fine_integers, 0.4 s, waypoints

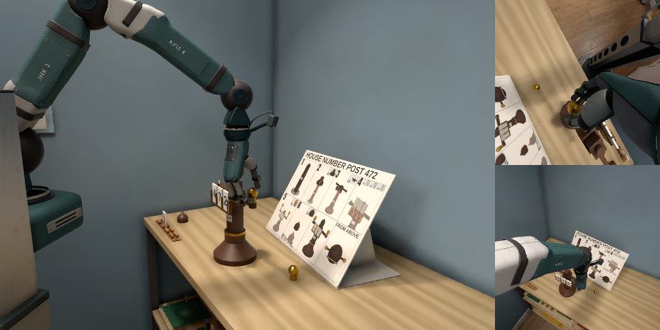R 270 -472 1036, 50 -34 -80, -66 44 -60, 31, tips 15 24 124, 24 70 125, 6 70 125. Base. Camera -612 -610 1278, 97 16 -19, 17 -99 0
26969,-47169,103586,-12840,24025,-8102,3083,1493,2389,12430,2436,6962,12492,581,6982,12515,0,0,0

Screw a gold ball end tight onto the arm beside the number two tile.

26899,-47508,103615,-20725,15262,-5163,3069,1486,2403,12430,2439,7047,12486,583,6971,12516,-3,0,-4
